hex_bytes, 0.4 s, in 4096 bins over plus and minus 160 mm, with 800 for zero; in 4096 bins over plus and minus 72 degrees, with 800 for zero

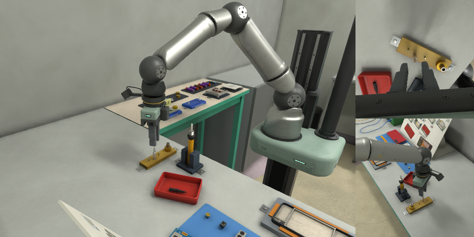R -67 366 649, 0 100 0, 18 0 98, 24. Camera 1255, 1 41 91, 100 -2 0

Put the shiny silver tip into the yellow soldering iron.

80A80882F800800800C82
